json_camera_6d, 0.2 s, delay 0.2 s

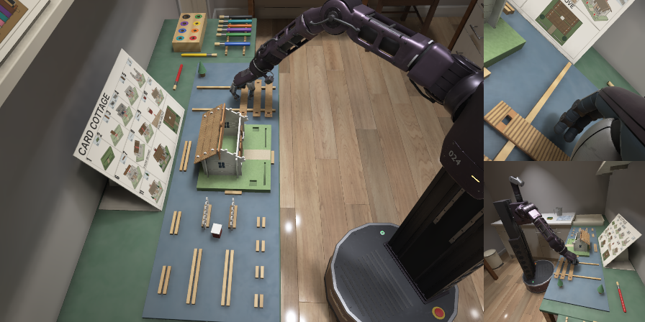R 6 -229 1218, 4 60 80, -100 -2 7, 29, tips 13 19 104, 20 60 105, 5 60 105, -8 34 55, -18 33 50. Base. Camera 877, -5 -60 -80
{"arm": {"position": [0.006, -0.229, 1.218], "rotation": [-0.060, 0.797, -0.601, -0.997, -0.023, 0.069], "gripper": 0.029, "thumb": [0.013, 0.019, 0.104], "index": [0.020, 0.060, 0.105], "middle": [0.005, 0.060, 0.105], "ring": [-0.008, 0.034, 0.055], "little": [-0.018, 0.033, 0.050]}, "base": [0.000, 0.000, 0.000]}

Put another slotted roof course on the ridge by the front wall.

{"arm": {"position": [0.006, -0.223, 1.225], "rotation": [-0.060, 0.796, -0.603, -0.997, -0.018, 0.076], "gripper": 0.029, "thumb": [0.013, 0.019, 0.104], "index": [0.020, 0.060, 0.105], "middle": [0.005, 0.061, 0.105], "ring": [-0.008, 0.034, 0.056], "little": [-0.017, 0.033, 0.049]}, "base": [0.000, 0.000, 0.000]}
